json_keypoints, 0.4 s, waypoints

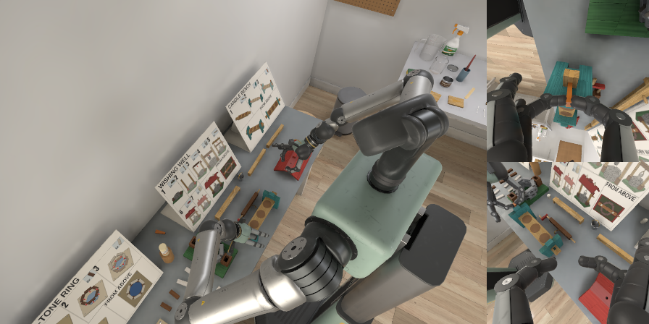R 416 -228 211, 34 58 -74, 86 -51 -1, 30, tips 0 -25 129, 23 102 129, 0 23 131, -23 103 129. L 364 74 89, -5 -49 -87, 98 15 -14, 2, tips 0 12 128, 23 -77 145, 0 -8 130, -23 -78 145. Base. Camera 53 486 1295, 38 -45 -81, -76 -65 1
{"right": {"points": [374.9, -297.3, 300.0, 394.6, -214.9, 211.4, 437.3, -240.5, 211.1], "thumb": [0.0, -24.8, 129.2], "index": [23.0, 102.3, 129.4], "middle": [0.0, 22.7, 130.8], "ring": [-23.0, 102.5, 129.3]}, "left": {"points": [370.0, 132.7, 193.9, 374.9, 75.6, 87.8, 353.3, 72.2, 91.0], "thumb": [0.0, 12.1, 128.0], "index": [23.0, -77.5, 144.8], "middle": [0.0, -7.7, 130.0], "ring": [-23.0, -77.8, 144.7]}, "base": [0.0, 0.0, 0.000]}

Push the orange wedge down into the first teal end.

{"right": {"points": [375.6, -297.3, 299.9, 395.1, -214.9, 211.3, 438.1, -240.6, 211.0], "thumb": [0.0, -24.7, 129.3], "index": [23.0, 102.4, 129.3], "middle": [0.0, 23.4, 130.7]}, "left": {"points": [358.4, 122.1, 193.6, 371.4, 73.3, 84.3, 351.7, 70.1, 85.2], "thumb": [0.0, 1.4, 121.8], "middle": [0.0, 11.3, 116.0], "ring": [-23.0, -78.5, 144.8]}, "base": [0.0, -0.1, 0.000]}
